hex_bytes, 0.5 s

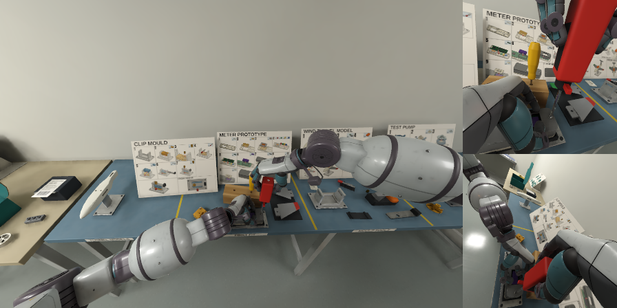R 133 463 387, -3 100 3, -89 -4 45, 36, tips 12 29 152, 30 82 154, 7 88 155. L 104 642 390, 65 76 4, 3 3 -100, 12, tips 24 -36 133, 26 -81 135, 9 -54 93. Base. Camera 689, 0 61 79, 100 0 0

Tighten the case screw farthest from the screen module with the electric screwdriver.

80080078F7FA80B5EBD2C8388087F9800800800800800800800800800800800800DC48077FE7E5800800800800800800800800800
